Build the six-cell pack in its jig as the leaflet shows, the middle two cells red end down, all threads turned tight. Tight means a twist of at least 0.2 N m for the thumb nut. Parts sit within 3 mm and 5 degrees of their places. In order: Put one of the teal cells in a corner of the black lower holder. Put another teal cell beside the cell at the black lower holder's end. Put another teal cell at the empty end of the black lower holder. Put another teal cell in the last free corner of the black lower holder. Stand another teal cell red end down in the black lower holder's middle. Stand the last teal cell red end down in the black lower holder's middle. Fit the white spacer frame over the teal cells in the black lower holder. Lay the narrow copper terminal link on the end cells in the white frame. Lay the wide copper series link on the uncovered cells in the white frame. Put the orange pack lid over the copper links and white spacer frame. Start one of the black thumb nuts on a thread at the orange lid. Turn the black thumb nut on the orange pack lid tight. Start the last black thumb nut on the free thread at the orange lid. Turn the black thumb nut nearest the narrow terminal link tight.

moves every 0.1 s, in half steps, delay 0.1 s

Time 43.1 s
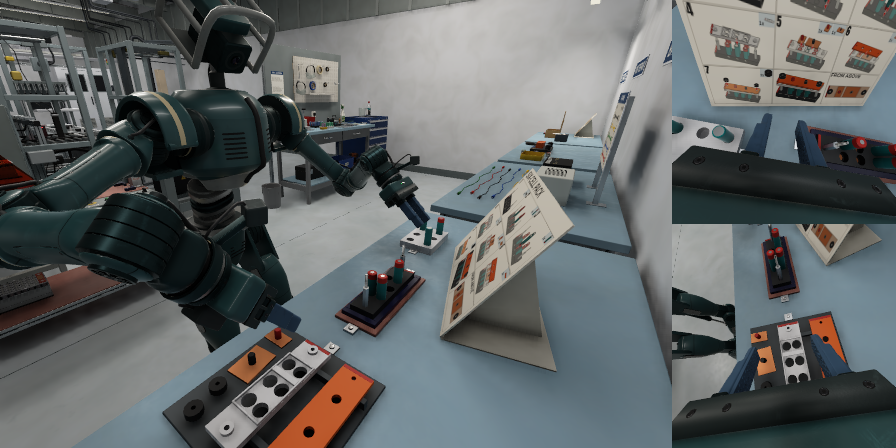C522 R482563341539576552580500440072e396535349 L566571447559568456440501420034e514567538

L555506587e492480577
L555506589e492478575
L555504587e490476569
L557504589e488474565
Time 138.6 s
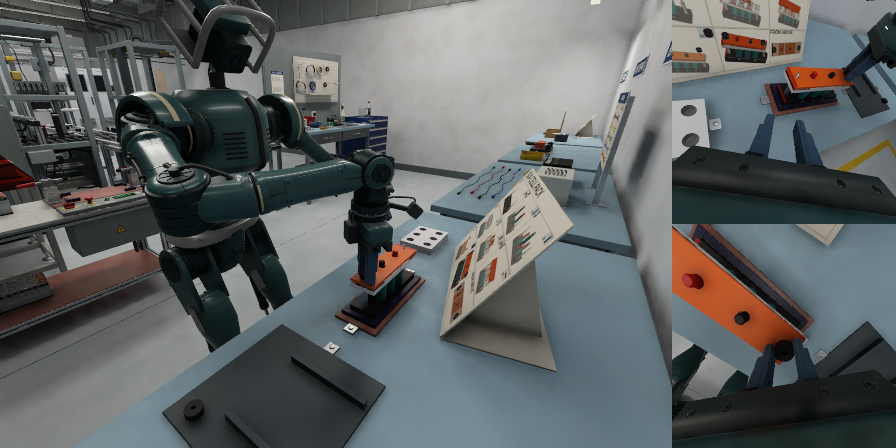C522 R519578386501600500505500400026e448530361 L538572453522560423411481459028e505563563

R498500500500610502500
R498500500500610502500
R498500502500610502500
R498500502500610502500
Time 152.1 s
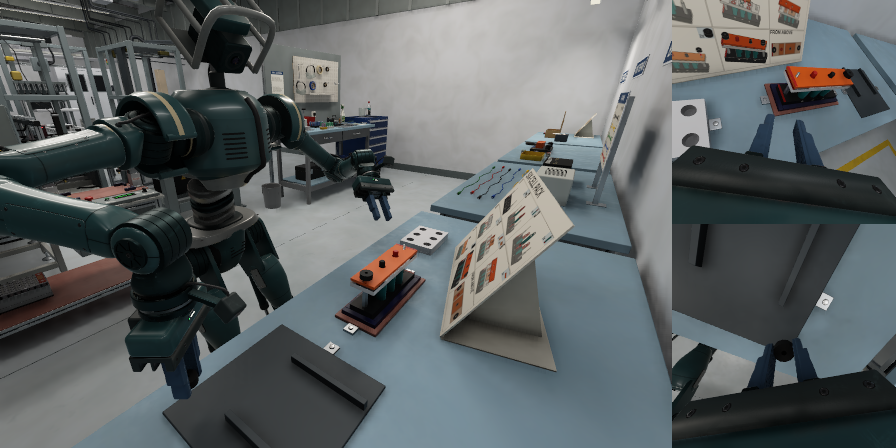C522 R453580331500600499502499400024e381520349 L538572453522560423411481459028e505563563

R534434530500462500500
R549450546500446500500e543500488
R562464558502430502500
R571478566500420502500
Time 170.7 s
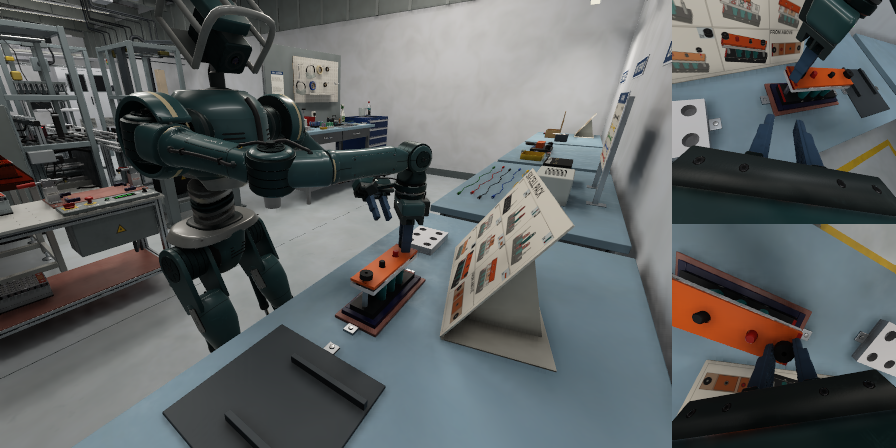C522 R545578419501600500523499597024e474525392 L538572453522560423411481459028e505563563

R500500500500610502500e501512506
R500500500500608500500
R500500500500608500500
R500500500500608502500
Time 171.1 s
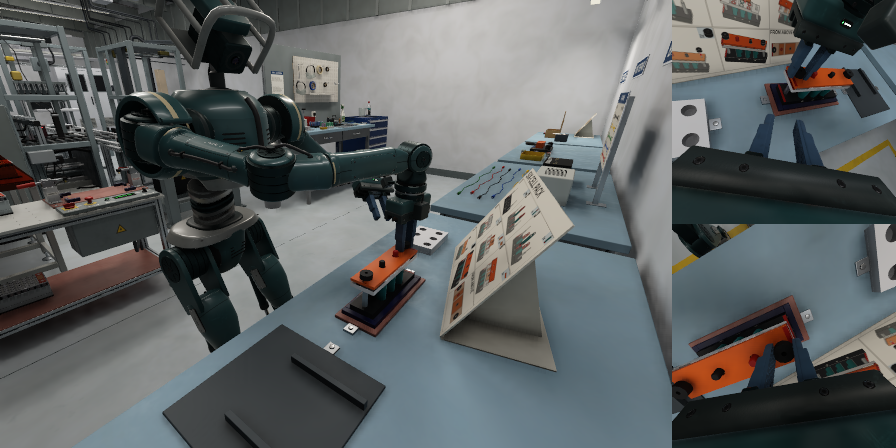C522 R545578419501600500587499550024e474527393 L538572453522560423411481459028e505563563

R500500500500610502500
R500500500500610500500
R500500500500612500500
R500500500500610500500
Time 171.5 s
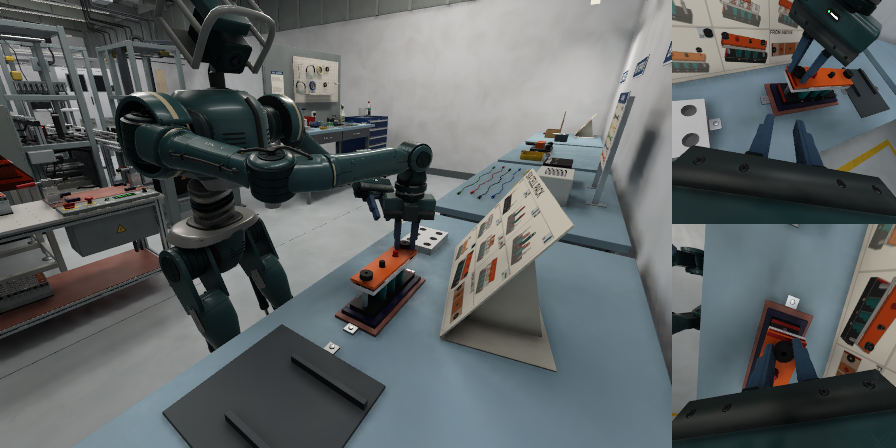C522 R545578419501600500595499469024e474528393 L538572453522560423411481459028e505563563

R498500500500610500500
R498500500500610502500e499514506
R500500500500610502500
R500500500500610500500
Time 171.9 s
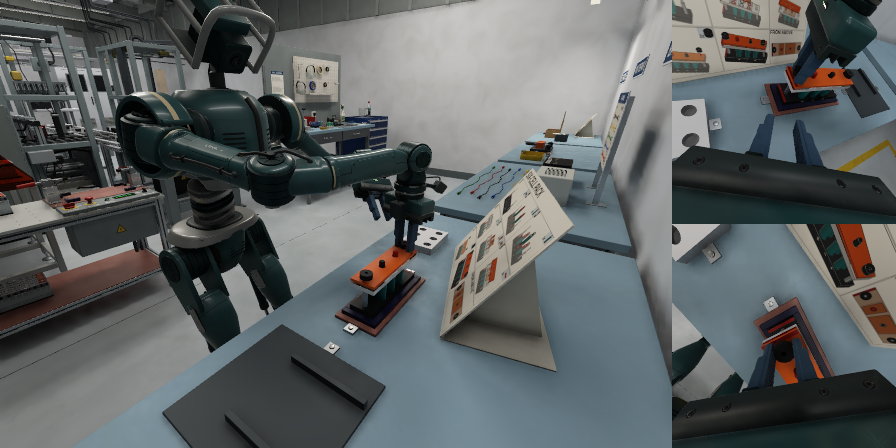C522 R545578419500600500541500409024e474530394 L538572453522560423411481459028e505563563

R500500500500610500500
R500500500500610500500
R500500500500610500500
R500500500502610500500
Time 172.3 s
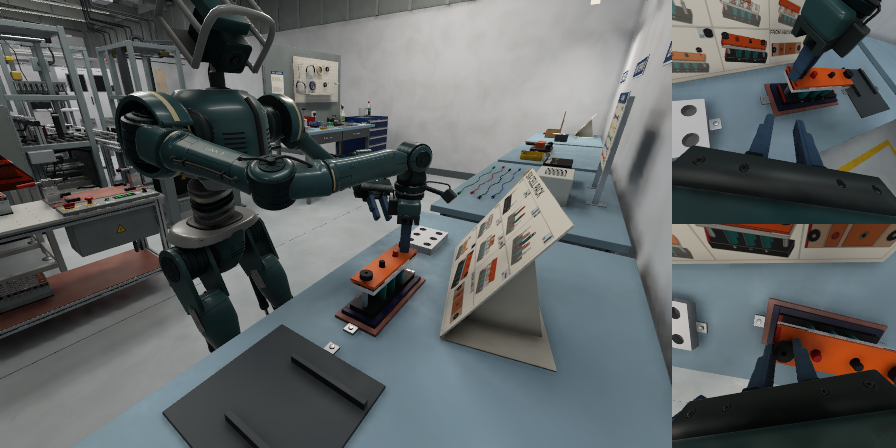C522 R545578419501600500460500409024e474532395 L538572453522560423411481459028e505563563

R500500500502610500500
R500498500502608500500e501516508
R500498500500610500500
R500498500500610500500
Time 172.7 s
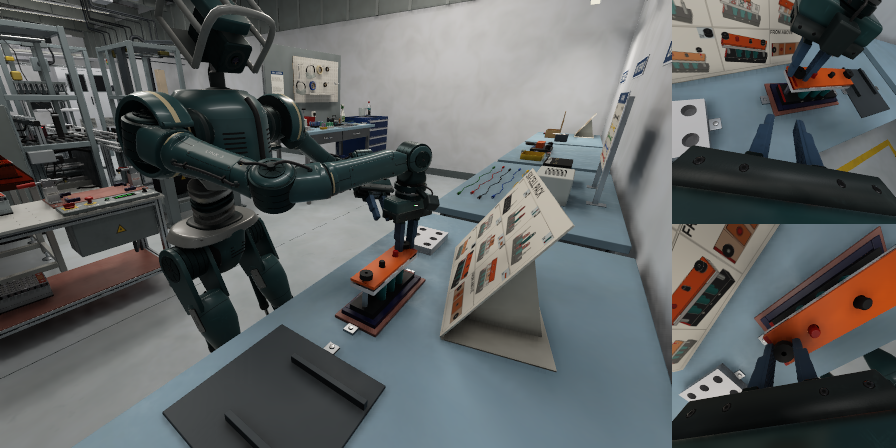C522 R545578419501600500405501468024e474535396 L538572453522560423411481459028e505563563

R500498500500610500500
R500498500502610500500
R500498500502604500500
R500498500502574500500
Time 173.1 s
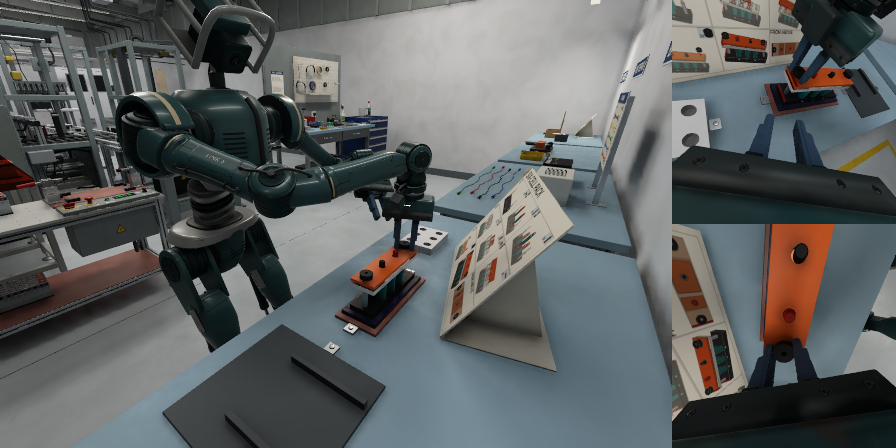C522 R545578419501600500413501549024e474537397 L538572453522560423411481459028e505563563

R500498500502540500510
R500498500500518500508
hold
hold
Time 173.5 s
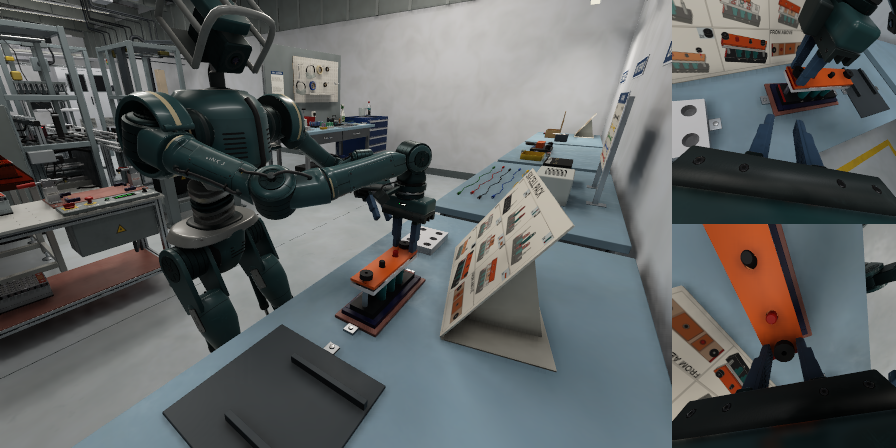C522 R545578419501600500430501571032e474537398 L538572453522560423411481459028e505563563

R500502500502492500500
R500500500502454500500
R500500500500412500500
R500500500498394500500
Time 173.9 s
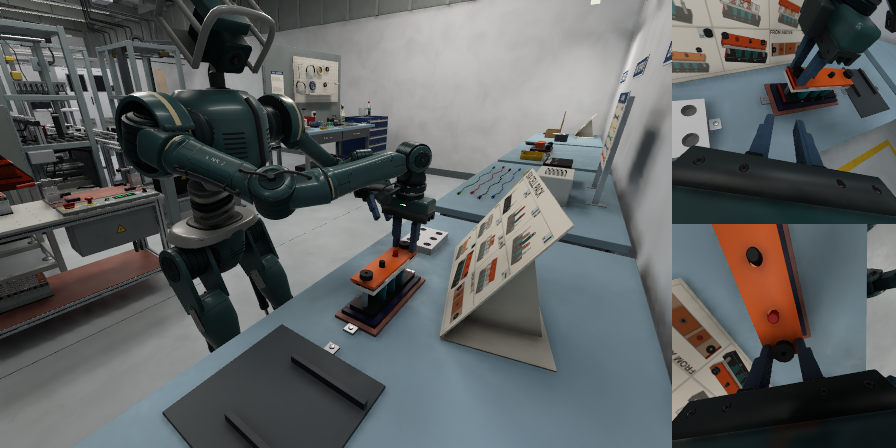C522 R545578419501600501414500552032e474536397 L538572453522560423411481459028e505563563

R500502500500392500500
R500500500500390500500
R500500500500390498500e499498496
R500500500500390498500
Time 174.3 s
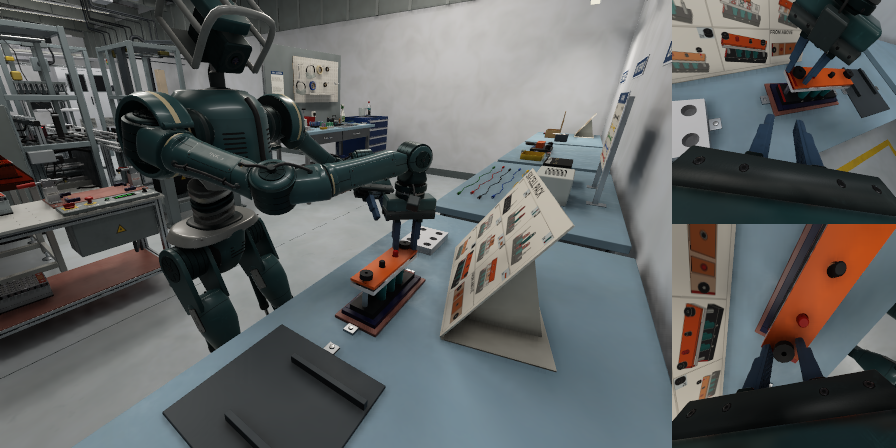C522 R545578419500600500404500472032e474534396 L538572453522560423411481459028e505563563

R500500500500392500500
R500500500500390500500
R500500500500390500500
R500500500500390498500
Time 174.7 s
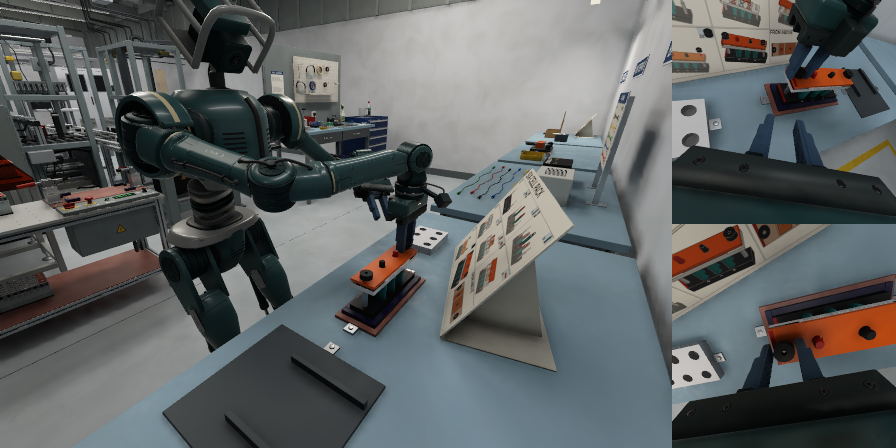C522 R545578419500600500456500410032e474532395 L538572453522560423411481459028e505563563

R500500500500390498500
R500500500500390500500
R500500500500390500500
R500500500500392500500
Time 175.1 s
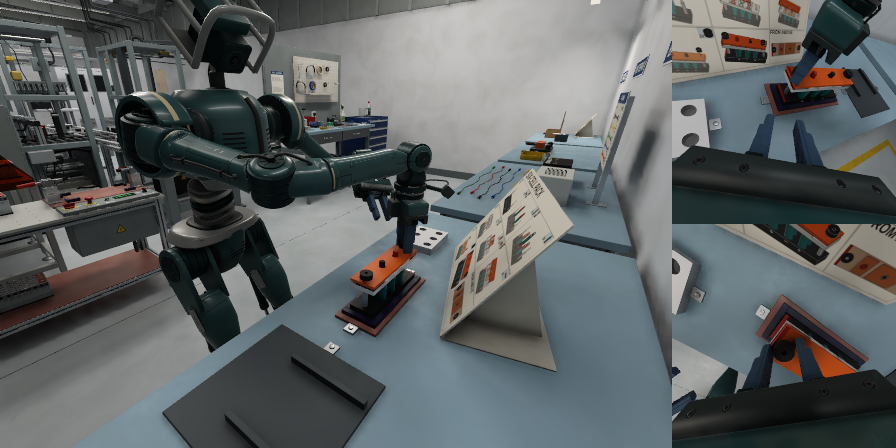C522 R545578419500600500537500407032e474529394 L538572453522560423411481459028e505563563

R500500500500390500500
R500500500500390500500
R500500500500390498500
R500500500500390500500e498498498
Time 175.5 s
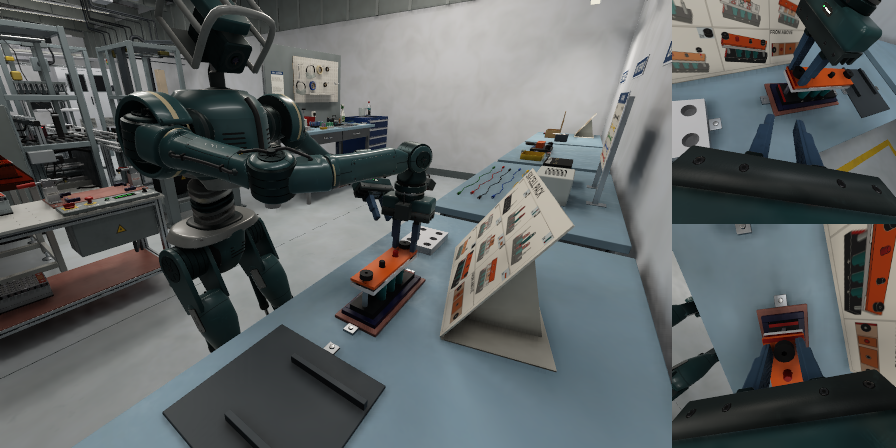C522 R545578419501600500594499466032e474527393 L538572453522560423411481459028e505563563

R500500498500392500500
R500500500500392500500
R500500500500390500500
R500500500500390500500
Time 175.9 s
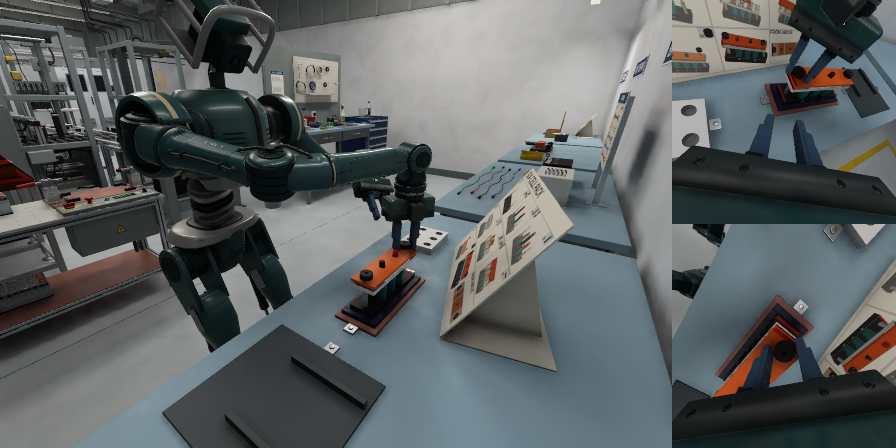C522 R545578419501600500589499546032e474526393 L538572453522560423411481459028e505563563

R500500500500392500500
R500500500500392500500
R500500500500398500500
R500500500500428500500
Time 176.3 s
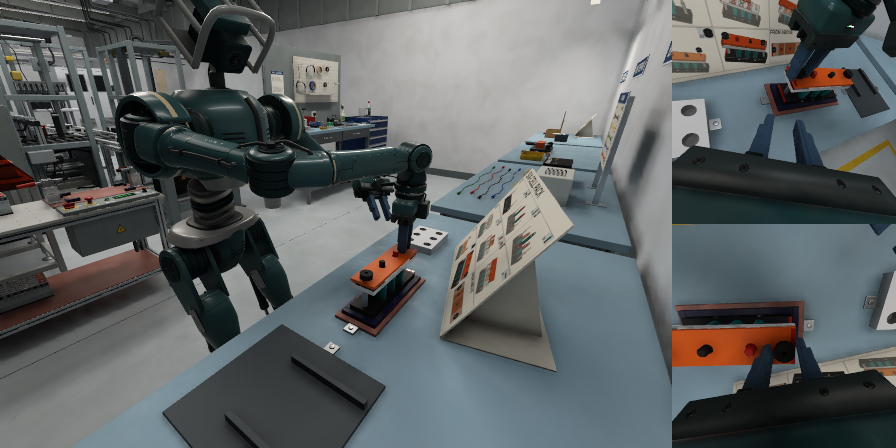C522 R545578419500600500526500596032e474525392 L538572453522560423411481459028e505563563

R500500500500462500500
R500500500500486500500
hold
hold
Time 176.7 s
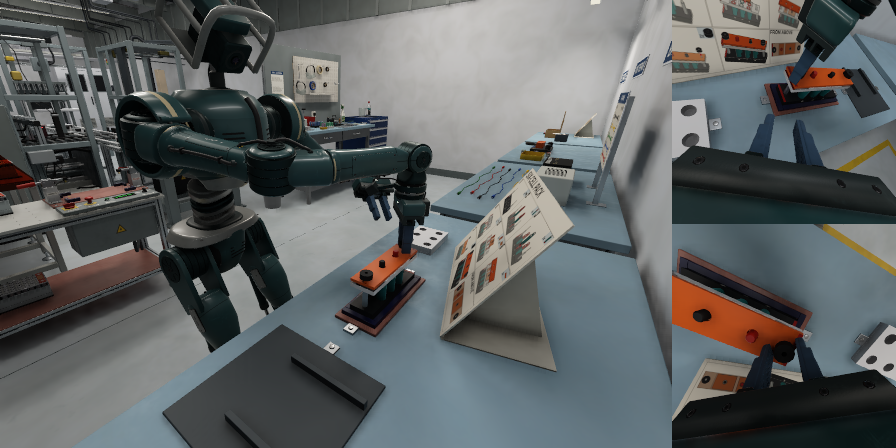C522 R545578419500600500500500600032e474524392 L538572453522560423411481459028e505563563

R500500500500500500482
hold
hold
hold
hold
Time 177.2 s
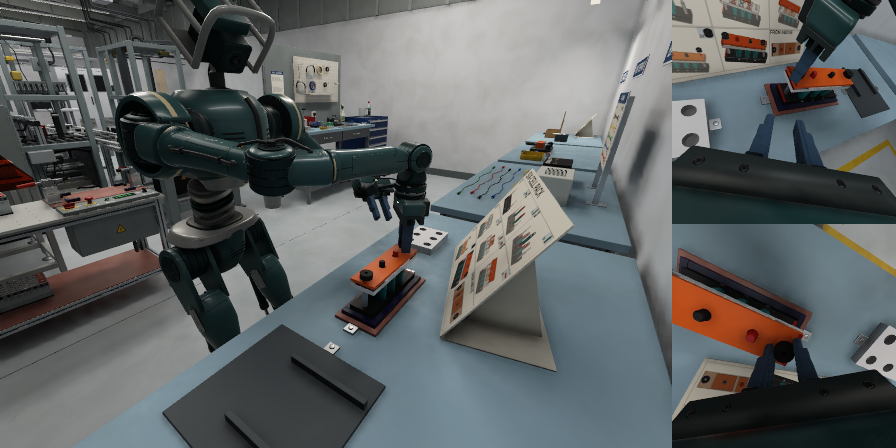C522 R545578419500600500500500600025e474524392 L538572453522560423411481459028e505563563

hold
R500500500500546500500
R500500500500592500500e498510500
R500500500500608500500
R500500500500610500500
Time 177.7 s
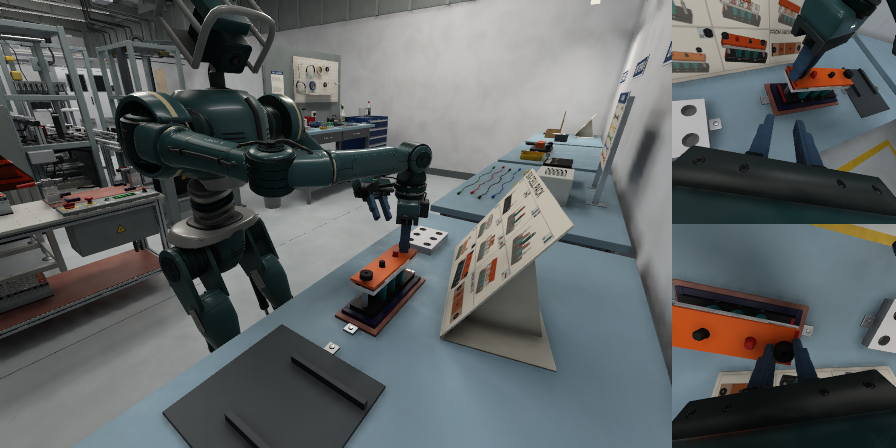C522 R545578419501600500543500590025e474526392 L538572453522560423411481459028e505563563

R500500500500610500500
R500500500500610500500
R500500500502610500500
R500500500502610500500
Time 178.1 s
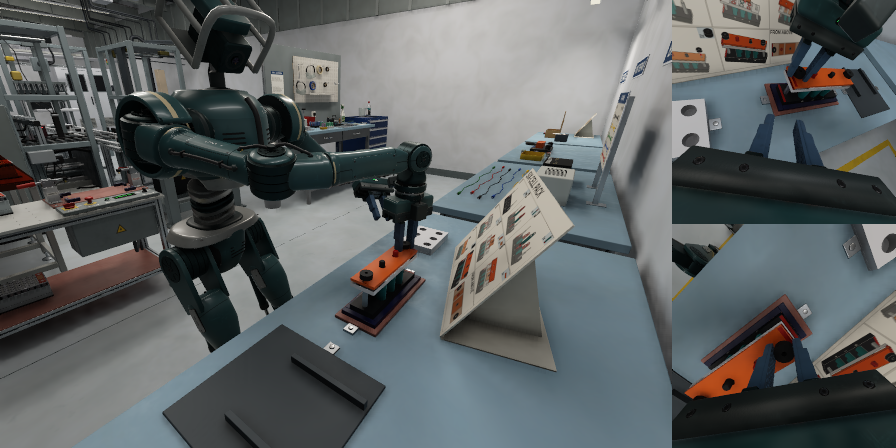C522 R545578419501600500596500529024e474527393 L538572453522560423411481459028e505563563

R500500498500610500500e498514502
R500500500500610500500
R500500500500610500500
R498500500500610500500
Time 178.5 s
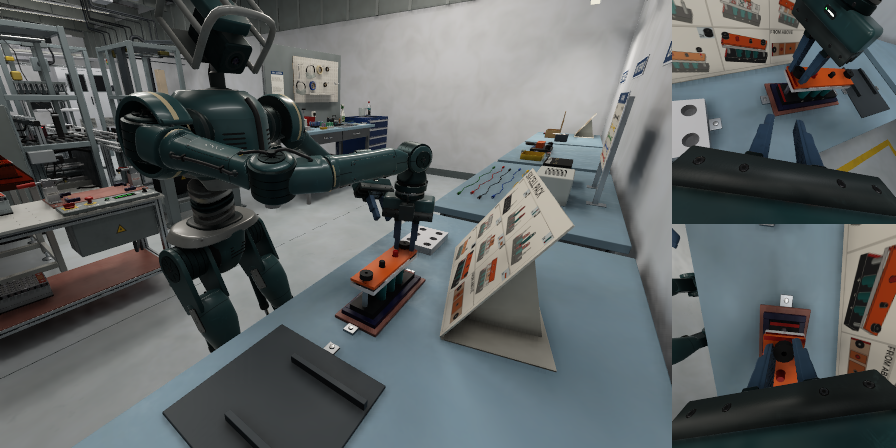C522 R545578419501600500586499448024e474529394 L538572453522560423411481459028e505563563

R498500500502610500500
R500500500502610500500
R500500500502610500500
R500500500502612500500
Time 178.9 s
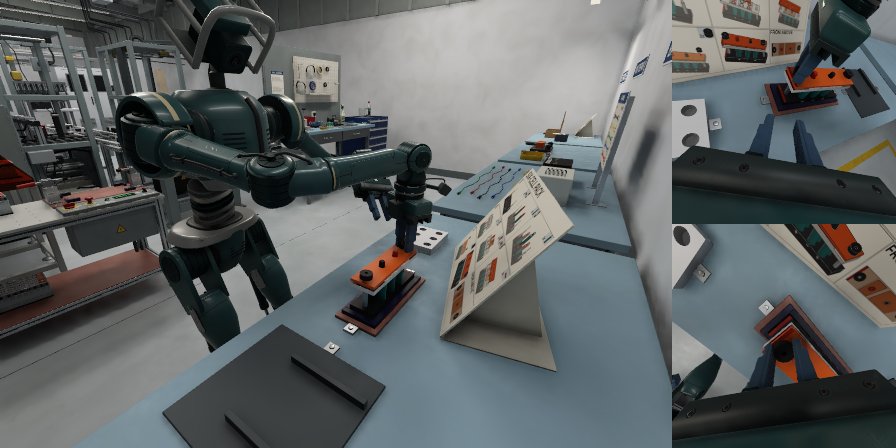C522 R545578419501600500530500405024e474530394 L538572453522560423411481459028e505563563

R500500500502612502500
R500500500502610502500e499514508
R500500500502608500500
R500500500502610500500
